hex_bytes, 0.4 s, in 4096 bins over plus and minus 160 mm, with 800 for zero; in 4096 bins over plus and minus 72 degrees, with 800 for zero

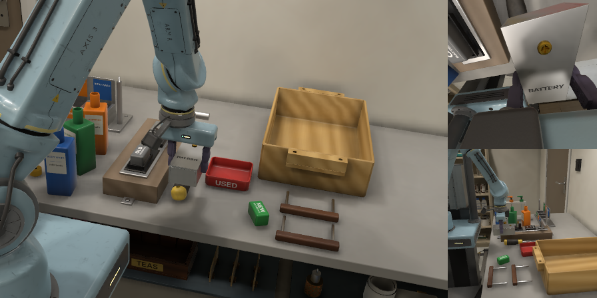R -53 524 879, -1 100 0, 98 1 -20, 55. Camera 632, 4 49 87, 100 -9 0

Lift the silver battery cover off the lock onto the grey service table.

7159EAA368008008005D8
